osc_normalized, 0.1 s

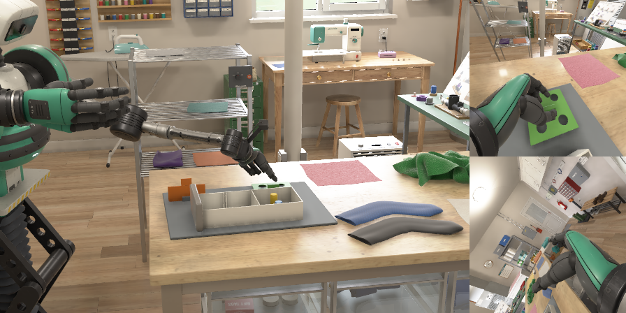R 393 -343 490, 67 74 7, 74 -67 -5, 96, tips 15 -12 123, 21 106 124, 4 106 125, -13 107 122, -28 104 102. L 661 386 66, 62 14 -78, 21 -98 0, 19, tips 15 -23 124, 15 -70 125, 6 -44 74, -10 -40 66, -21 -39 60. Base. Camera 735 -1391 713, -10 94 -31, 99 10 -2

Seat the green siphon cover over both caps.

[0.000, 0.000, 0.000, 0.000, 0.000, 0.000, -1.00, 0.000, 0.000, 0.000, 0.000, 0.000, 0.000, 0.000, 0.000, 0.000, 0.000, 0.000, 0.000, 0.000, 0.000, 0.000, -0.002, 0.000, -0.029, 0.000, 0.000, 0.000, 0.74, 0.000, 0.000, 0.000, 0.000, 0.000, 0.000, 0.000, 0.000, 0.000, 0.000, 0.000, 0.000, 0.000, 0.000, 0.000, 0.000, 0.000, 0.000]
